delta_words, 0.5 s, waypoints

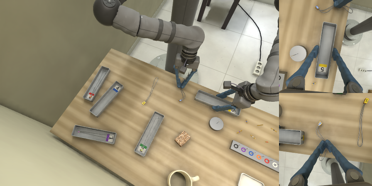R 154 757 391, -8 94 -34, -97 0 23, 0. L 313 748 289, -32 93 16, 45 0 89, 49. Camera 772, -6 90 42, 100 7 0

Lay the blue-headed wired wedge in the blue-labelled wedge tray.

R right 24 up 1 away 30 ccw 1 open 28 L right 0 close 9
